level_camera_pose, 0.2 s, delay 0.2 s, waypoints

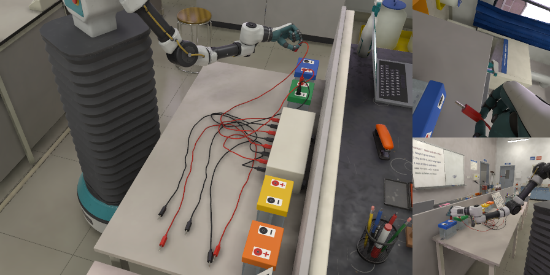R 391 825 1459, 80 31 -51, 58 -22 79, 0, tips 18 36 106, 19 53 107, 7 44 63, -10 42 56, -22 42 52. Base. Camera 1019, 0 67 74, 100 0 0
R598706615580531449558478579000t500500500i500500500m500500500r500500500l500500500 B500500500

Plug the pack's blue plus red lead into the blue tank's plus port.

R603705604585506447553487584000t500504498i500496498l501499501
